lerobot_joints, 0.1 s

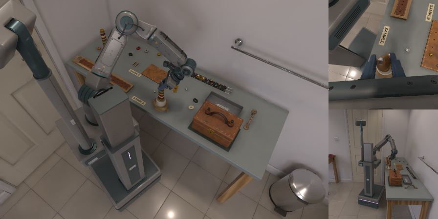R joints 73 43 -59 108 38 93 -8, -43 -351 191, 48 38 -79, 61 -80 -1, 28. Torso joints 526. Base. Camera -650 170 1118, 42 -38 -82, -64 -77 3
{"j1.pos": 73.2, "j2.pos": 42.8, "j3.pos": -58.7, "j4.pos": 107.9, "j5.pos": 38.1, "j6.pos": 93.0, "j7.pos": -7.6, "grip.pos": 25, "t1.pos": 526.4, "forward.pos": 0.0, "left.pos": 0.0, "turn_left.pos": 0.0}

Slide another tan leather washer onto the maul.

{"j1.pos": 73.3, "j2.pos": 42.9, "j3.pos": -58.6, "j4.pos": 107.7, "j5.pos": 38.1, "j6.pos": 93.0, "j7.pos": -7.6, "grip.pos": 40, "t1.pos": 526.5, "forward.pos": -0.2, "left.pos": 0.0, "turn_left.pos": 0.0}
